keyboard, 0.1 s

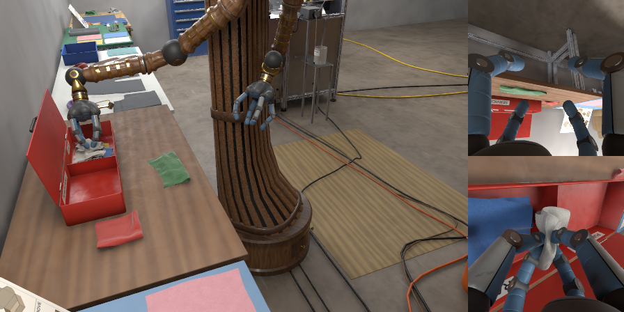R -600 648 1226, 21 81 -55, -47 -41 -78, 9, tips 0 -13 178, 17 2 180, 0 16 179, -12 -4 178. L 50 640 1379, -38 81 -45, 91 42 -2, 99, tips 0 60 179, 59 0 179, 0 -59 179, -60 0 179. Base. Camera 1599, -2 51 86, 100 3 0

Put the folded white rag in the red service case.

R> a1 f1 w4 x9
